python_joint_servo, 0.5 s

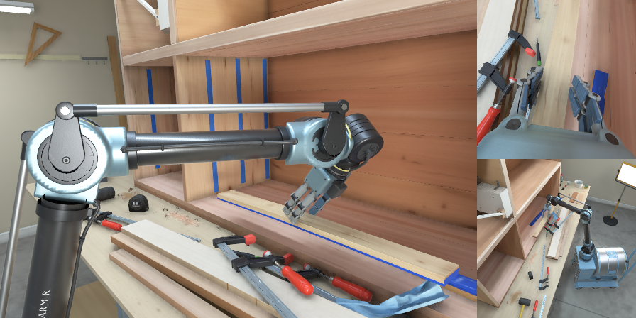R joints 41 16 92 37 102 74, 827 -302 126, 23 58 -78, 93 -37 0, 61. Camera 31 -602 436, 84 51 -20, 51 -86 -4
arm.servo_j([0.724, 0.274, 1.608, 0.651, 1.775, 1.291])
arm.gripper.move(0.061)

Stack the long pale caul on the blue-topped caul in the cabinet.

arm.servo_j([0.848, 0.437, 1.551, 0.641, 1.811, 1.239])
arm.gripper.move(0.051)
